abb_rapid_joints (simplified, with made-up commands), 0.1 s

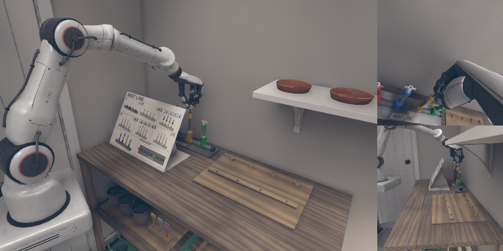R joints -18 23 87 -31 32 23, 775 206 240, 14 1 -99, 99 5 14, 4, tips 21 53 176, 34 76 178, 9 81 178, -14 60 82, -31 58 74. Torso joints 488. Base. Camera 110 -727 639, 52 74 -41, 82 -57 2
MoveAbsJ [-17.7,23.2,87.1,-30.9,31.8,23.1], v10, fine, tool0;
g_MoveTo 3.9;
Set_thumb [21.1,53.2,176.1];
Set_index [33.6,75.9,177.7];
Set_middle [9.0,80.9,177.9];
Set_ring [-14.1,60.1,81.7];
Set_little [-30.7,58.2,73.8];
Set_torso [487.7];
Set_base [0.0,0.0,0.0];

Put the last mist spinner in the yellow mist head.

MoveAbsJ [-18.0,23.7,88.0,-32.8,30.6,26.3], v80, fine, tool0;
g_MoveTo 0.5;
Set_thumb [20.9,58.9,174.5];
Set_index [33.4,74.3,176.7];
Set_middle [8.8,76.1,175.9];
Set_ring [-14.2,60.7,80.7];
Set_little [-30.8,59.2,72.9];
Set_base [-0.1,-0.1,0.0];
